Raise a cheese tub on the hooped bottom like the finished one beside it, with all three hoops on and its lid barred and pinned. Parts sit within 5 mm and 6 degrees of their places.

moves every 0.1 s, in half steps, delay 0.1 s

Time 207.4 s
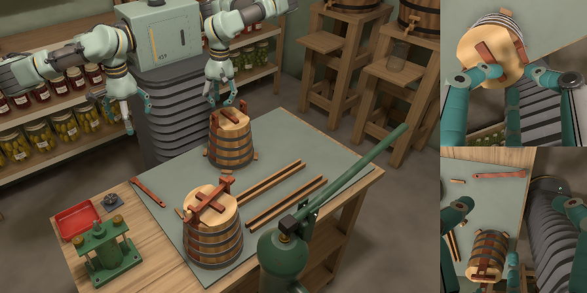C541 R430646449500600500476500597109t500437647i554531647m445531647e363606448 L496650478494600496424493435033t500524647i521488647m479488646e551587530

B498435534
B498434534
B498434534
B498435533
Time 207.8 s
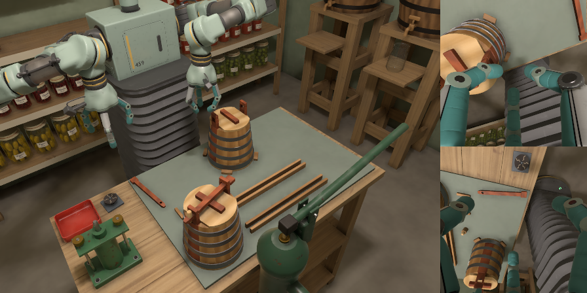C541 R418646432500600500466500594109t500437647i554531647m445531647e351606422 L481651468494600495432493427033t500524647i521488647m479488646e528587526

B498438532
B498443530
B498450527
B498457523
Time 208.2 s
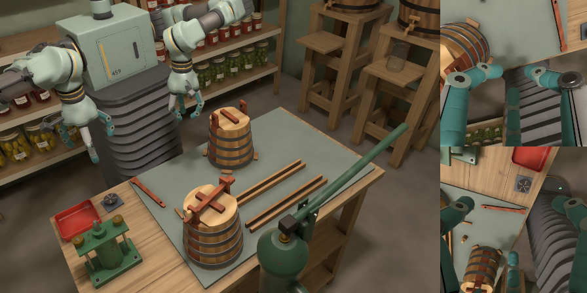C541 R410646420501600501459500591109t500437647i554531647m445531647e345606407 L470651460495600495437493422033t500524647i521488647m479488646e516587522

B498465518
B498474513
B499484508
hold
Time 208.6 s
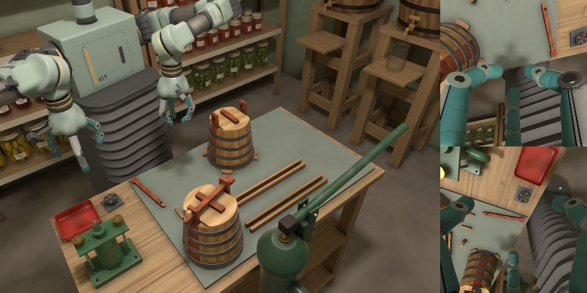C541 R406646412500600501455500589109t500437647i554531647m445531647e342605394 L464651455495600495441493420033t500524647i521488647m479488646e505587519

hold
hold
hold
hold
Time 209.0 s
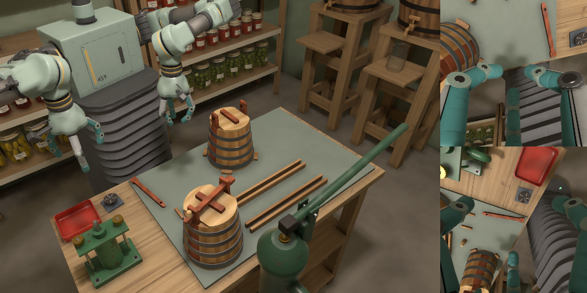C541 R407646412500600500454500589109t500437647i554531647m445531647e342605393 L465651456495600494441492419033t500524647i521488647m479488646e504587519

hold
hold
hold
hold
